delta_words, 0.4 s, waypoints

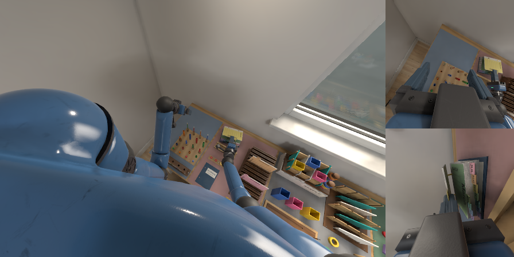R 292 857 435, 33 24 91, -8 97 -23, 2. L -65 612 494, 24 82 51, 95 -9 -31, 94. Base. Camera 1695, 0 86 52, 100 0 0

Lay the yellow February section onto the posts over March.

R down 11 tipaway 0 open 22 L right 0 B500500500
